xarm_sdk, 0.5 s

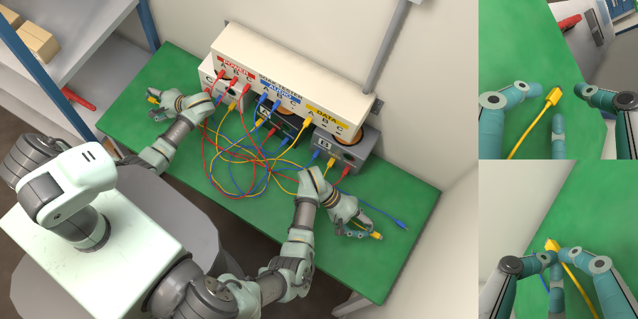R 512 -373 44, 13 -82 -56, -9 55 -83, 2, tips 0 -9 145, 9 2 147, -9 2 146. L 438 406 43, -13 81 -57, -9 57 82, 45, tips 0 30 146, 26 -15 146, -26 -15 146. Base. Camera 60 -323 1372, 27 26 -93, 63 -77 -3
right.set_servo_cartesian([511.7, -372.8, 43.8, -124.0, -0.2, -171.2])
right.set_gripper_position(15)
right.move_thumb(0.0, -9.1, 145.2)
right.move_index(9.4, 2.3, 146.7)
right.move_middle(-8.6, 2.3, 146.4)
left.set_servo_cartesian([437.8, 406.0, 43.4, 124.9, 0.0, -171.2])
left.set_gripper_position(266)
left.move_thumb(0.0, 30.1, 146.4)
left.move_index(26.3, -15.3, 146.3)
left.move_middle(-26.2, -15.2, 146.3)
base.move(0.0, 0.0, 0.0)

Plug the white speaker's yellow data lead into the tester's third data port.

right.set_servo_cartesian([517.6, -349.0, 92.4, -123.8, 0.0, -159.7])
right.set_gripper_position(0)
right.move_thumb(0.0, -6.8, 144.2)
right.move_index(0.8, 0.4, 142.8)
right.move_middle(-0.7, 0.5, 142.4)
left.set_servo_cartesian([437.6, 406.1, 43.6, 124.9, 0.0, -171.2])
left.move_thumb(0.0, 30.2, 146.4)
left.move_index(26.1, -14.8, 146.3)
left.move_middle(-26.4, -15.5, 147.0)
